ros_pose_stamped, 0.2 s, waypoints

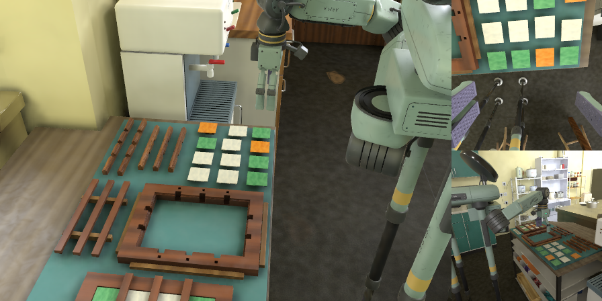R 478 -191 984, 0 0 -100, 0 -100 0, 120. Base. Camera 401 808 1557, 15 -79 -60, -98 -19 0
pose: {position: {x: 0.4783, y: -0.1905, z: 0.9836}, orientation: {x: -1.000, y: 0.001, z: 0.000, w: 0.000}}
gripper: {position: 0.1199}
base: {forward: 0.0000, left: 0.0000, turn_left: 0.000}

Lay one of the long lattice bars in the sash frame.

pose: {position: {x: 0.4919, y: -0.1895, z: 0.9773}, orientation: {x: -1.000, y: 0.000, z: 0.000, w: 0.000}}
gripper: {position: 0.0799}
base: {forward: 0.0002, left: 0.0005, turn_left: 0.000}
